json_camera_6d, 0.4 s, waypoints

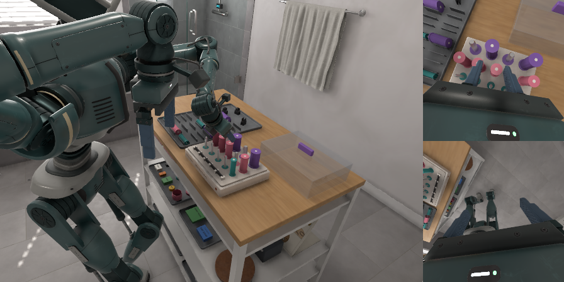R -102 -11 540, -5 84 53, -18 52 -84, 110. L 60 -22 1012, 41 42 81, 60 54 -59, 46. Base. Camera 662, 5 -84 -53
{"right": {"position": [-0.102, -0.011, 0.540], "rotation": [0.983, 0.133, -0.125, -0.176, 0.519, -0.836], "gripper": 0.110}, "left": {"position": [0.060, -0.022, 1.012], "rotation": [0.685, -0.728, 0.035, 0.603, 0.538, -0.589], "gripper": 0.046}, "base": [0.000, 0.000, 0.000]}

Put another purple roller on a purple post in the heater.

{"right": {"position": [-0.102, -0.012, 0.540], "rotation": [0.983, 0.133, -0.125, -0.176, 0.519, -0.837], "gripper": 0.110}, "left": {"position": [0.065, -0.069, 1.070], "rotation": [0.941, -0.337, -0.027, 0.258, 0.768, -0.586], "gripper": 0.046}, "base": [0.000, 0.000, 0.000]}
